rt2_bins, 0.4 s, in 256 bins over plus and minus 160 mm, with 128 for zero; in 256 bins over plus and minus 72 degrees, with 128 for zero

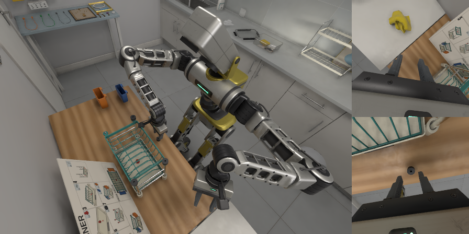R 342 -45 65, 0 0 -100, -1 -100 0, 42. L 425 365 253, 34 24 -91, 57 -82 0, 42. Base. Camera 590 359 852, -41 -45 -79, -80 60 7

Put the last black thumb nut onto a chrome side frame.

0 127 127 108 128 128 128 157 128 128 128 128 128 128 159 128 128 128
